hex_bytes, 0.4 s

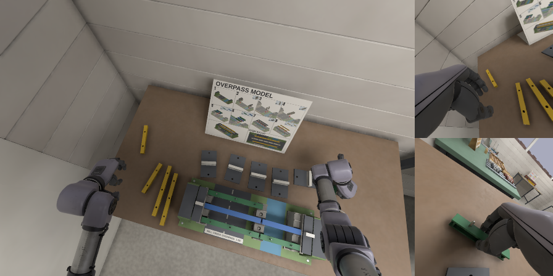R 605 916 109, 0 100 0, 85 0 -52, 10, tips 15 31 124, 21 57 125, 5 56 126, -11 40 66, -27 38 60. L -331 727 134, 0 100 -1, 0 -1 -100, 32, tips 15 -23 124, 23 -70 125, 5 -70 125, -11 -40 66, -27 -37 59. Base. Head 0 69. Camera 935, 0 93 36, 100 0 0

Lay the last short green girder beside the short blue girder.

80680B72180080078FFFF8108B67B47F97A07DA8007A87D68028087C78057FB7DD800800800800800800A95800800800800800800800800800800800800800800800800800800800800
